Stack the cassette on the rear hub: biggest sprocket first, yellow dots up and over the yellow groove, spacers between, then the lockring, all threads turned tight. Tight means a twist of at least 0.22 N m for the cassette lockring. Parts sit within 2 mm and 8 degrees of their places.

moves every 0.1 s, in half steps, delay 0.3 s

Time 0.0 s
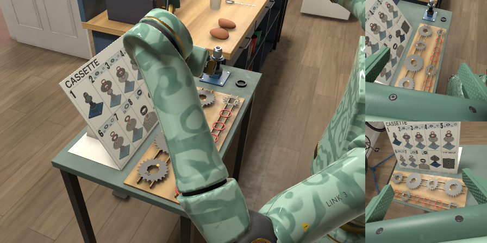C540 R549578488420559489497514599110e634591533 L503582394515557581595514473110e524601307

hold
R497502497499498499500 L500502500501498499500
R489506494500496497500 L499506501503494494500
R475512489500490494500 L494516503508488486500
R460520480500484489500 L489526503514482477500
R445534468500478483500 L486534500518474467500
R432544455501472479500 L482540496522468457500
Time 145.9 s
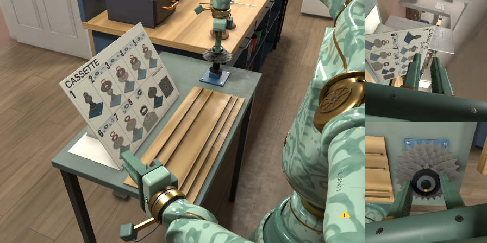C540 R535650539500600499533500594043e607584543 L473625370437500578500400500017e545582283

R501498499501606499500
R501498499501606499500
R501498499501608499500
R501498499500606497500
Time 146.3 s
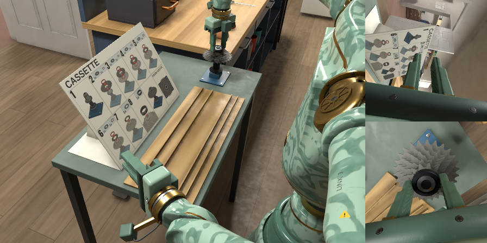C540 R535650539499600500591501542043e607585543 L473625370437500578500400500017e545582283

R501498499499606499500
R501498499500606500500
R500498500501602499500
R501498499500500500500
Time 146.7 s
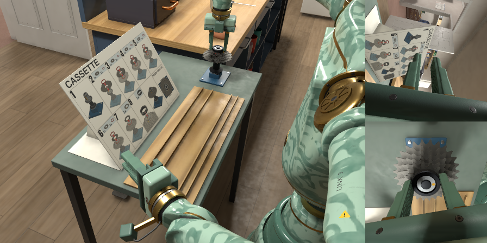C540 R535650539500600500593500464043e608587543 L473625370437500578500400500017e545582283

hold
hold
hold
hold
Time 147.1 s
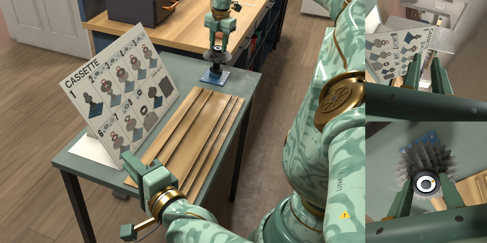C540 R535650539500600500583500445043e608588543 L473625370437500578500400500017e545582283

R501498499500500500500
R501498499500510500500
R501498499500524500500
R500498500500532500500
R501498501500530500500
R501498501500520500500
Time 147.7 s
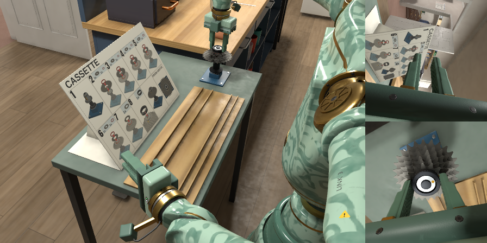C540 R535650539500600500581500442043e608589543 L473625370437500578500400500017e545582283

hold
hold
R501500499500504500515
R501494499
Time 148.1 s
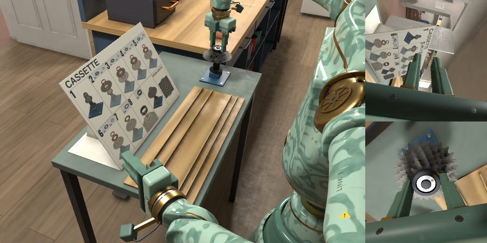C540 R535650539500600500571500430043e608589543 L473625370437500578500400500017e545582283

R501474499501502499500
R500452500501496499500
R506450494507478493500
R511458491516458487500
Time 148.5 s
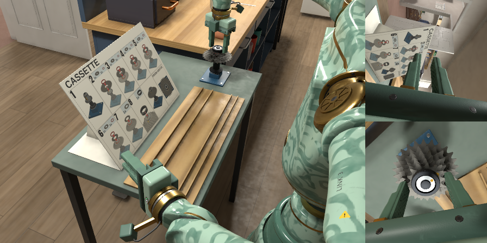C540 R535649538500600500570500429058e608588543 L473625370437500578500400500017e545582283

R513470490520448486500
R511478489523444486500
R510482490524444487500
R510482490525444491500
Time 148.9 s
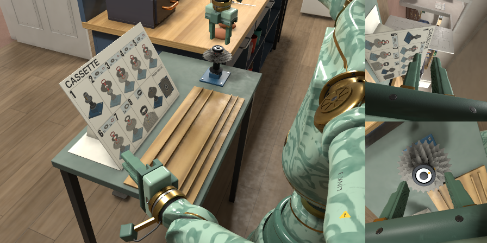C540 R537639537505599509584501445058e606582543 L473625370437500578500400500017e545582283

R508484489525444494500e504472499
R506484489525444497500
R504482487525444500500
R504482487525444503500
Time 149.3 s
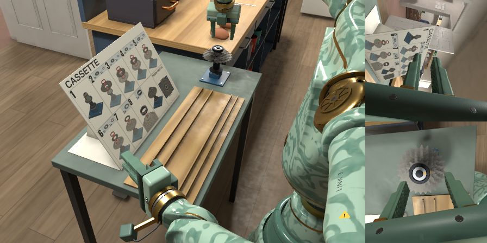C540 R539635535504595530599500485058e605577542 L473625370437500578500400500017e545582283

R504482487524446507500
R501484487521450507500
R501488490516462507500
R500490492510474504500
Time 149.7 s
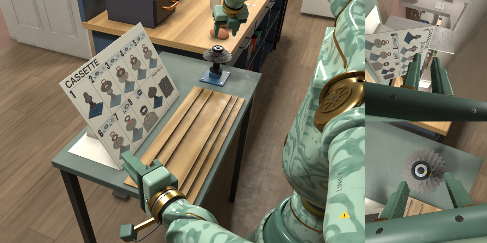C540 R540631533487587547596500527058e611574543 L473625370437500578500400500017e545582283

R501496496506488503500
hold
R500500500
hold
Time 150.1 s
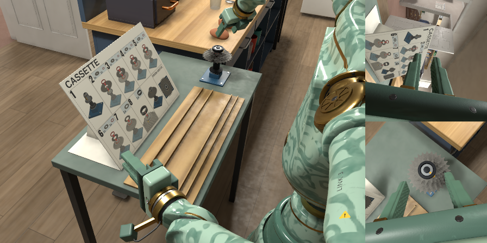C540 R540629531471581551586499551058e616575543 L473625370437500578500400500017e545582283

hold
hold
hold
hold
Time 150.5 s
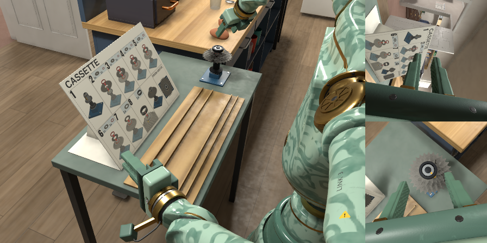C540 R540629531470581551586499551058e615575543 L473625370437500578500400500017e545582283

hold
hold
hold
hold
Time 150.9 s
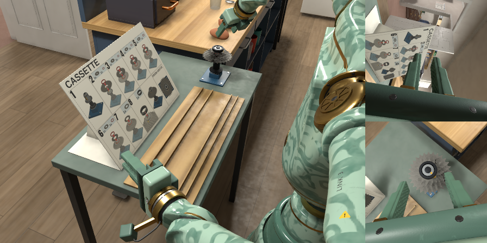C540 R540629531470581551586499551058e615575543 L473625370437500578500400500017e545582283

hold
hold
hold
hold
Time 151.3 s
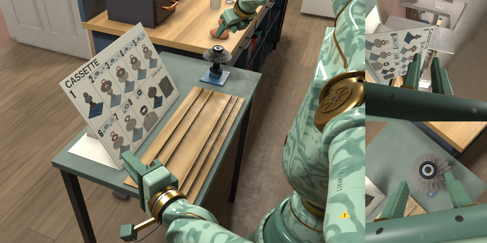C540 R540629531470581551586499551058e615575543 L473625370437500578500400500017e545582283

done
